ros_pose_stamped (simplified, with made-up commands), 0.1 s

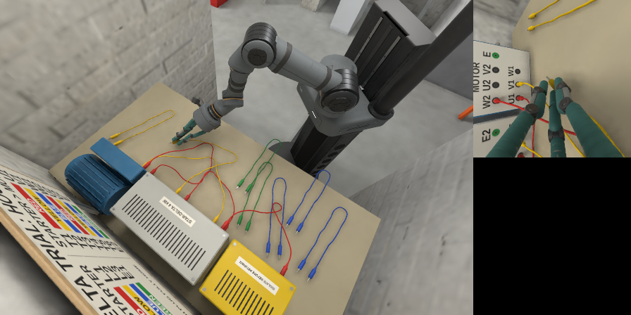R 690 8 53, 82 6 -57, -22 -89 -41, 16. Base. Camera 586 518 831, -13 -43 -90, -97 25 3
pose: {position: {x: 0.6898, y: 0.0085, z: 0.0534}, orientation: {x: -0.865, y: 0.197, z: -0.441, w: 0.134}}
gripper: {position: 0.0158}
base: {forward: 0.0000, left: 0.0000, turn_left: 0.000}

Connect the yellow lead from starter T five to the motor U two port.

pose: {position: {x: 0.6828, y: 0.0089, z: 0.0634}, orientation: {x: -0.865, y: 0.196, z: -0.441, w: 0.136}}
gripper: {position: 0.0004}
